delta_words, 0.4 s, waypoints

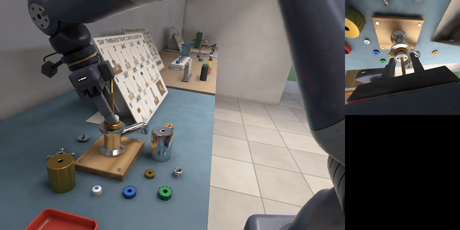R -118 212 437, 42 90 6, -15 0 99, 43. Camera 1194, 4 42 91, 99 -11 0

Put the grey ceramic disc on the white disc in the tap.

R up 16 tipaway 0
